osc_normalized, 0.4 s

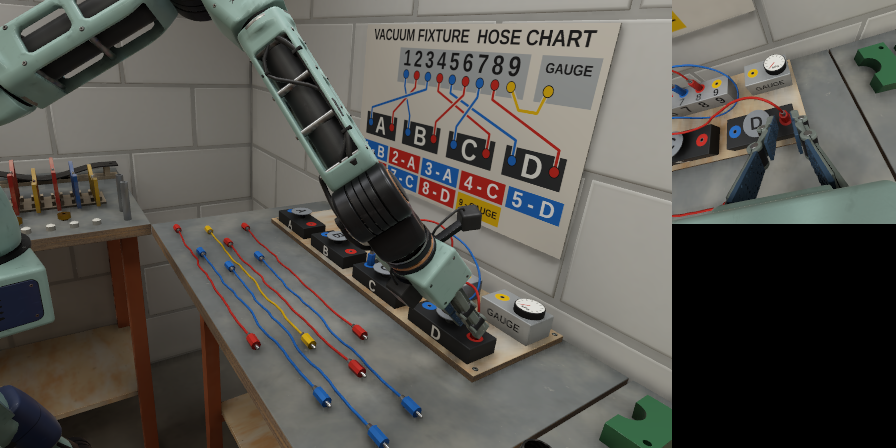R 546 -435 929, 68 -14 -72, -20 -98 0, 24. Base. Camera -4 -705 1287, 66 66 -36, 72 -69 6

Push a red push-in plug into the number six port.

[-0.170, 0.234, 0.204, 0.211, 0.147, -0.145, 0.66, 0.000, 0.000, 0.000]
